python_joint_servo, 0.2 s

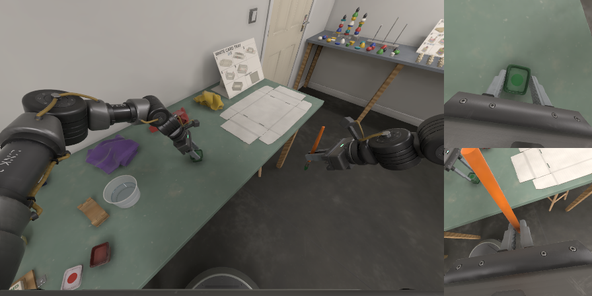R joints 64 72 -61 131 -56 -14 100, 488 -303 200, 52 43 -74, 64 -77 0, 10. L joints 88 21 -115 71 -41 16 -111, 633 118 50, 8 -42 -91, -98 -20 0, 50. Torso joints 767. Base. Head 0 48. Camera 126 0 641, 67 0 -74, 0 -100 0
right.servo_j([1.113, 1.257, -1.070, 2.281, -0.984, -0.245, 1.748])
right.gripper.move(0.010)
left.servo_j([1.528, 0.360, -2.007, 1.247, -0.720, 0.282, -1.941])
left.gripper.move(0.050)
torso.move(0.767)
base.move(0.000, 0.000, 0.000)
head.move(0.000, 0.839)

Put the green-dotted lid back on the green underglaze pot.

right.servo_j([1.115, 1.251, -1.071, 2.271, -0.988, -0.243, 1.746])
right.gripper.move(0.000)
left.servo_j([1.506, 0.344, -2.016, 1.211, -0.711, 0.291, -1.954])
left.gripper.move(0.040)
